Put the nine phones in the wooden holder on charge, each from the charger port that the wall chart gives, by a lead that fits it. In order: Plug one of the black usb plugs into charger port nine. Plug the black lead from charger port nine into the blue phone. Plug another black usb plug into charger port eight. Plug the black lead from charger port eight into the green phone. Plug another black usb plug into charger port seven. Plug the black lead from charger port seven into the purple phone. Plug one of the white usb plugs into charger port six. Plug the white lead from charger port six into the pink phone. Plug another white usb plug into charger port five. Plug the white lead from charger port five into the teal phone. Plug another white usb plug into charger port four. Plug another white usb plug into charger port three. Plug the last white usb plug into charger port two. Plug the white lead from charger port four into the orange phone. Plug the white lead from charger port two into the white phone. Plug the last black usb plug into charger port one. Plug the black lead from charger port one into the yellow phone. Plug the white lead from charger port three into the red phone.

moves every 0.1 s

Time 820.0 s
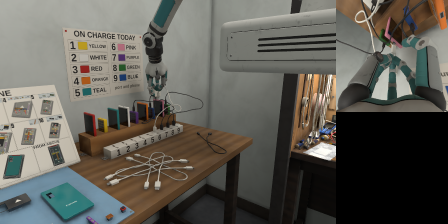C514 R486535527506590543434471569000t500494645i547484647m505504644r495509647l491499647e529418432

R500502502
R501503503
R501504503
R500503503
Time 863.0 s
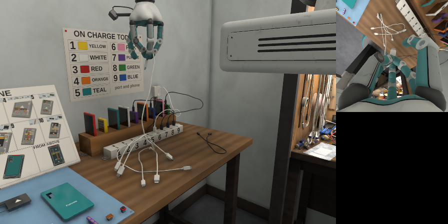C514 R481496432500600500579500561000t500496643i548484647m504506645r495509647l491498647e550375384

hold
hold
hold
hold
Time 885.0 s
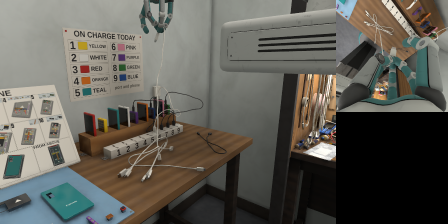C514 R490473457500600500579500561000t500502640i548484647m505508646r495510647l490499647e555374387

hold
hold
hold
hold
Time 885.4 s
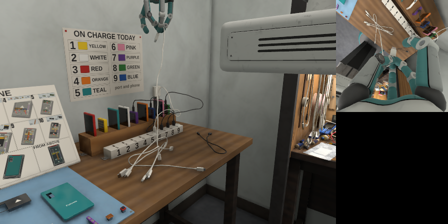C514 R490473457500600500579500561000t500502640i548484647m505508646r495510647l490499647e555374387

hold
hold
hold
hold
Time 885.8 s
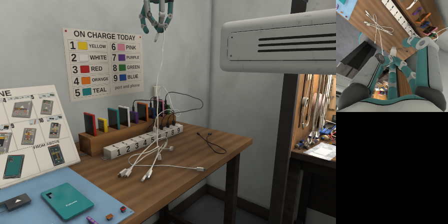C514 R490473457500600500579500561000t500502640i548484647m505508646r495510647l490499647e555374387

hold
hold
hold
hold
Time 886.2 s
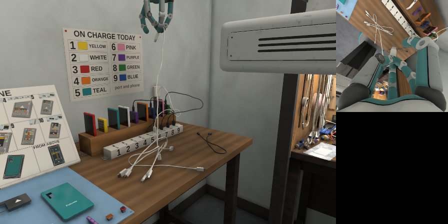C514 R490473457500600500579500561000t500502640i548484647m505508646r495510647l490499647e555374387

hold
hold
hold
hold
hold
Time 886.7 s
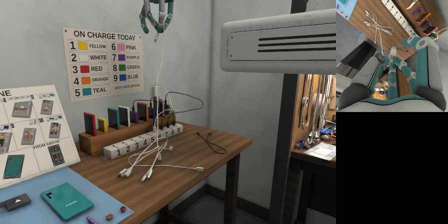C514 R490473457500600500579500561000t500502640i548484647m505508646r495510647l490499647e555374387

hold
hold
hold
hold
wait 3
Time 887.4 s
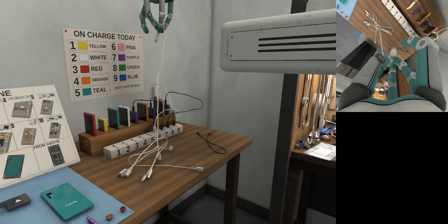C514 R490473457500600500579500561000t500502640i548484647m505509646r495511648l490500647e555374387

R500499499
R494498494
R486496489
R477495482
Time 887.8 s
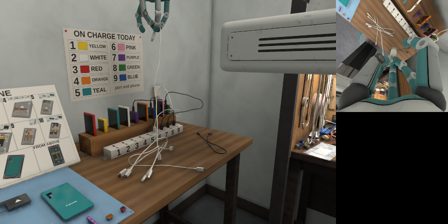C514 R485473454500600500579500561000t500502640i548484647m505509646r495511648l490500647e554375387

R471495476
R465496471
R462498469
R459501467
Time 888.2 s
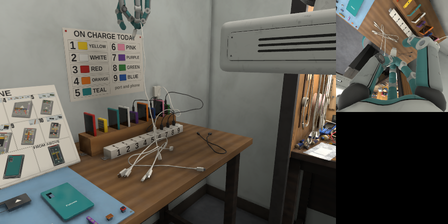C514 R469472441500600500579500561000t500502640i548484647m505509646r495511648l490500647e549376385

R459504466
R459507466
R460509466
R461513466
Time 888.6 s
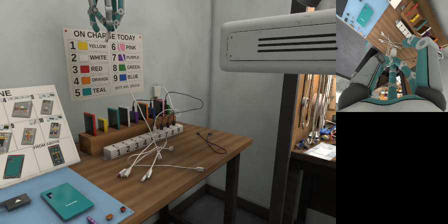C514 R450476427500600500579499561000t500502640i548484647m505509646r495511648l490500647e539379385

R462516466
R464518468
R468519471
R472519474
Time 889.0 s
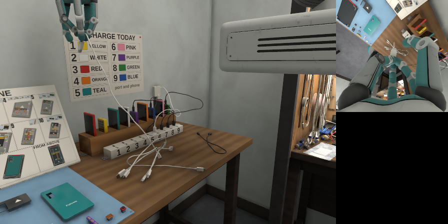C514 R435484414500600500579499561000t500502640i548484647m505509646r495511648l490500647e527385383

R476518477
R482515482
R487512486
R491509490
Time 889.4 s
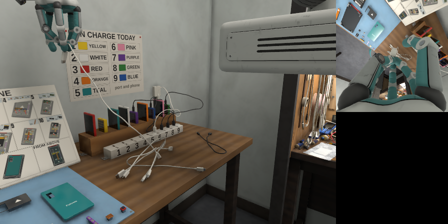C514 R426491406500600500579500561000t500502640i548484647m505509646r495511648l490499647e519390382

R494506493
R498503497
hold
R502498500
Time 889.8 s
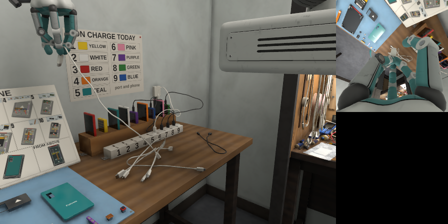C514 R425492405500600500579500561000t500502640i548484647m505509646r495511648l490499647e517392381

hold
hold
hold
hold
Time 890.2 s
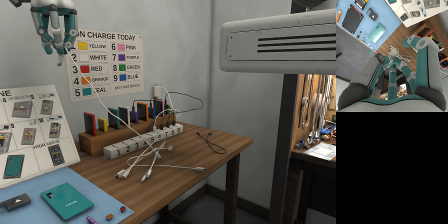C514 R425492405500600500579500561000t500502640i548484647m505509646r495511648l490499647e517392381

hold
hold
hold
hold
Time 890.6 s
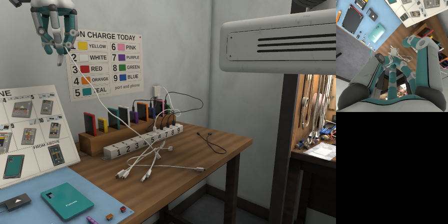C514 R425492405500600500579500561000t500502640i548484647m505509646r495511648l490499647e517392381

hold
hold
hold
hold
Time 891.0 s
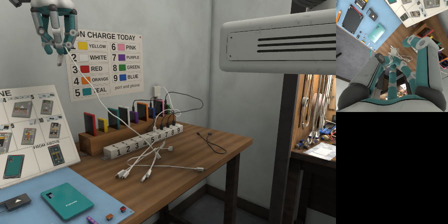C514 R425492405500600500579500561000t500502640i548484647m505509646r495511648l490499647e517392381

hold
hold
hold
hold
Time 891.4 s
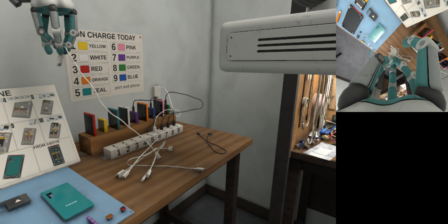C514 R425492405500600500579500561000t500502640i548484647m505509646r495511648l490499647e517392381

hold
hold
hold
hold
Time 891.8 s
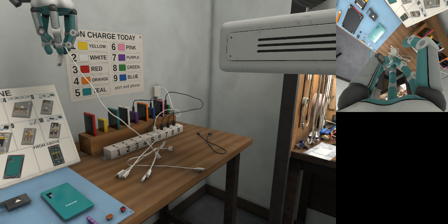C514 R425492405500600500579500561000t500502640i548484647m505509646r495511648l490499647e517392381

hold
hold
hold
R501499500
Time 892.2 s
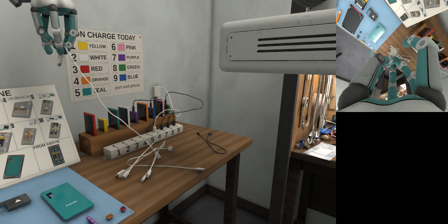C514 R425492405500600500579500561000t500502640i548484647m505509646r495511648l490499647e517392381

R497498497
R492497493
R489497491
R489497491
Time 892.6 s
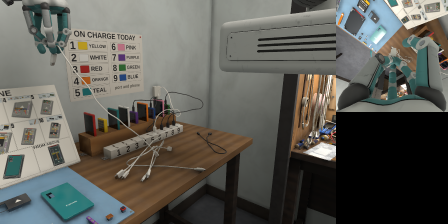C514 R421491402500600500579500561000t500502640i548484647m505509646r495511648l490499647e515393381

R490496492
R490496493
R489496492
R489496492
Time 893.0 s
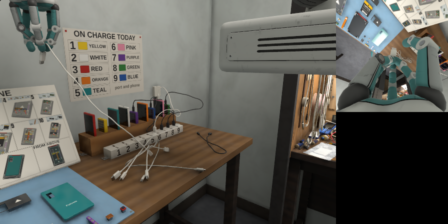C514 R415490399500600500579500561000t500502640i548484647m505509646r495511648l490499647e512396380

R490497492
R490497492
R490497492
R490496492
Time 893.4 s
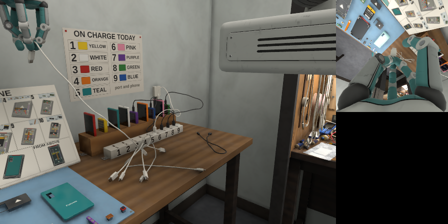C514 R410489396500600500579500561000t500502640i548484647m505509646r495511648l490499647e508400379

R494497495
hold
hold
hold
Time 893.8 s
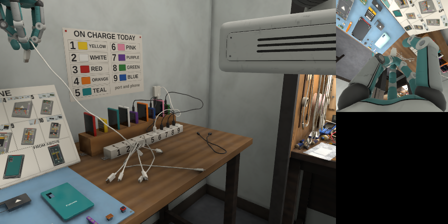C514 R409489395500600500579500561000t500502640i548484647m505509646r495511648l490499647e507401378

hold
hold
hold
hold
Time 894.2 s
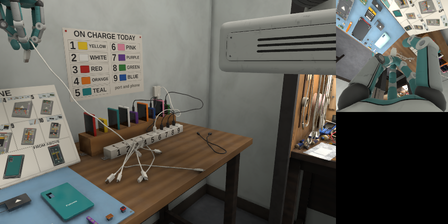C514 R409489395500600500579500561000t500502640i548484647m505509646r495511648l490499647e507401378

hold
hold
hold
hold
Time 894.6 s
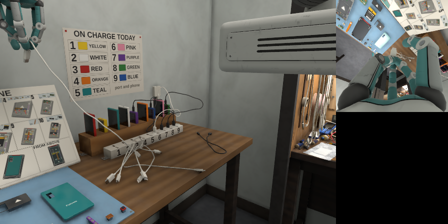C514 R409489395500600500579500561000t500502640i548484647m505509646r495511648l490499647e507401378

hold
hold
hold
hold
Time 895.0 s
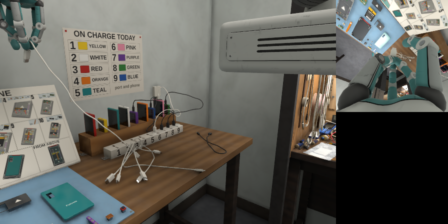C514 R409489395500600500579500561000t500502640i548484647m505509646r495511648l490499647e507401378

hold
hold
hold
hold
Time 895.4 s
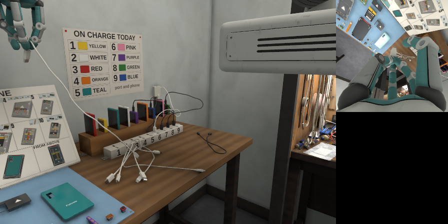C514 R409489395500600500579500561000t500502640i548484647m505509646r495511648l490499647e507401378

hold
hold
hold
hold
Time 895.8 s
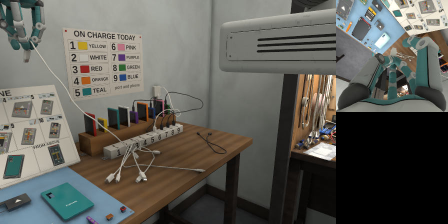C514 R409489395500600500579500561000t500502640i548484647m505509646r495511648l490499647e507401378

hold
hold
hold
R509495501
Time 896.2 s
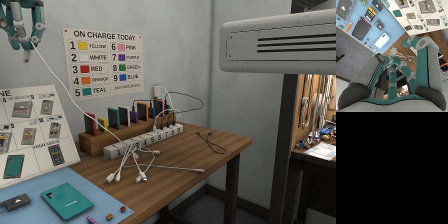C514 R409489395500600500579500561000t500502640i548484647m505509646r495511648l490499647e507401378

R516490502
R525486503
R531484504
R536483505
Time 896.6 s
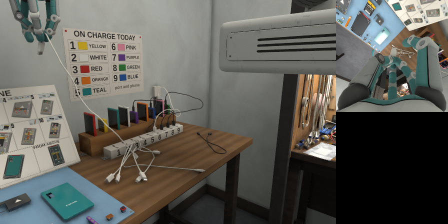C514 R420484396499600500579500561000t500502640i548484647m505509646r495511648l490499647e515393378

R539482506
R541483507
R542485508
R543488509
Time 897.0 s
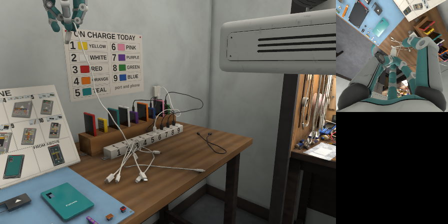C514 R437477399499600500579501561000t500502640i548484647m505509646r495511647l490499647e530382377

R543489509
R543491509
R543492510
R542494510
